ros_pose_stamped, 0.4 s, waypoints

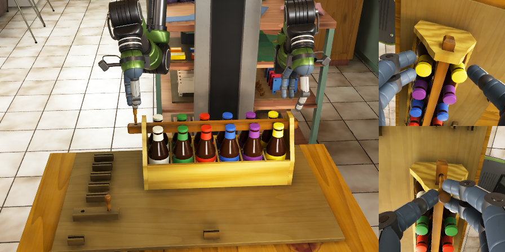R 539 -240 1012, -4 -1 -100, -95 -31 4, 3, tips 0 -11 144, 12 9 146, -12 9 146. L 465 193 1001, 2 -8 -100, 96 28 0, 59, tips 0 39 145, 12 -38 147, -12 -38 147. Base. Camera 1645 1 1599, -86 -7 -51, -8 100 0
right_pose: {position: {x: 0.5390, y: -0.2402, z: 1.0116}, orientation: {x: 0.811, y: -0.585, z: -0.013, w: 0.016}}
right_gripper: {position: 0.0029}
right_thumb: {thumb_x: 0.0000, thumb_y: -0.0111, thumb_z: 0.1440}
right_index: {index_x: 0.0115, index_y: 0.0093, index_z: 0.1458}
right_middle: {middle_x: -0.0115, middle_y: 0.0086, middle_z: 0.1463}
left_pose: {position: {x: 0.4653, y: 0.1926, z: 1.0007}, orientation: {x: 0.600, y: 0.799, z: -0.027, w: 0.034}}
left_gripper: {position: 0.0593}
left_thumb: {thumb_x: 0.0000, thumb_y: 0.0387, thumb_z: 0.1451}
left_index: {index_x: 0.0115, index_y: -0.0376, index_z: 0.1467}
left_middle: {middle_x: -0.0115, middle_y: -0.0379, middle_z: 0.1467}
base: {forward: 0.0000, left: 0.0000, turn_left: 0.000}

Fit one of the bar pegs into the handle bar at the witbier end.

right_pose: {position: {x: 0.5391, y: -0.2402, z: 1.0011}, orientation: {x: 0.811, y: -0.585, z: -0.013, w: 0.016}}
right_gripper: {position: 0.0000}
right_thumb: {thumb_x: 0.0000, thumb_y: 0.0014, thumb_z: 0.1384}
right_index: {index_x: 0.0115, index_y: -0.0013, index_z: 0.1409}
right_middle: {middle_x: -0.0115, middle_y: -0.0030, middle_z: 0.1415}
left_gripper: {position: 0.0603}
left_thumb: {thumb_x: 0.0000, thumb_y: 0.0390, thumb_z: 0.1452}
left_index: {index_x: 0.0115, index_y: -0.0378, index_z: 0.1467}
left_middle: {middle_x: -0.0115, middle_y: -0.0385, middle_z: 0.1464}
base: {forward: 0.0000, left: -0.0001, turn_left: 0.000}
